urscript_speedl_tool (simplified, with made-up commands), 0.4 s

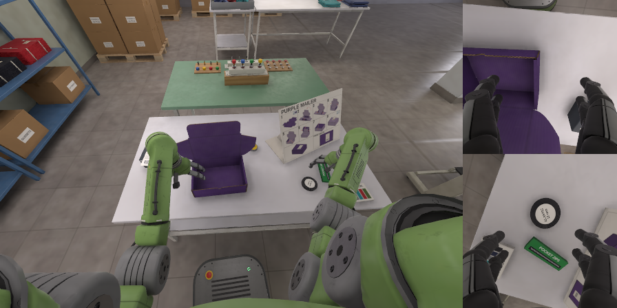R 435 678 392, -1 100 6, -60 -6 80, 114, tips 19 -65 147, 18 65 146, -18 65 146, -18 -65 146. L -193 629 352, 5 99 16, -99 7 -11, 126, tips 18 74 147, 18 -74 147, -18 -74 147, -18 74 147. Base. Head -7 53. Camera 774, 0 80 60, 100 0 0

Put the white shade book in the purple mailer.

right: speedl(in_tool([-0.134, -0.187, 0.027, 0.08, 0.03, 0.66]), a=5)
right: rq_move(26)
right: set_thumb([0.000, 0.000, 0.000])
right: set_index([0.000, 0.000, 0.000])
right: set_middle([0.000, 0.000, 0.000])
right: set_ring([0.000, 0.000, 0.000])
left: speedl(in_tool([0.000, -0.001, 0.000, 0.00, 0.00, 0.00]), a=5)
left: rq_move(0)
left: set_thumb([0.000, 0.000, 0.000])
left: set_index([0.000, 0.000, 0.000])
left: set_middle([0.000, 0.000, 0.000])
left: set_ring([0.000, 0.000, 0.000])
set_base([0.000, 0.000, 0.000])
set_head([0.00, 0.00])
